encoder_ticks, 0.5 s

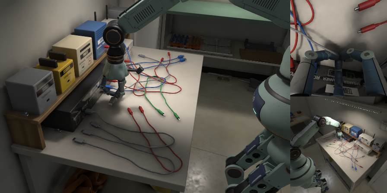R joints -12 58 64 -2 52 -62, 620 132 31, 0 0 -100, 26 97 0, 0, tips 0 -6 132, 7 5 133, -8 4 132. Torso joints 307. Base. Camera 324 915 565, 19 -82 -54, -97 -25 4
1913,2713,2780,2028,2639,1342,0,0,-6,132,7,5,133,-8,4,132,307,0,0,2048

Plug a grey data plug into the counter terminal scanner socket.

1906,2658,2911,2040,2478,1676,2,0,7,123,-11,-7,117,8,-4,119,307,0,0,2048
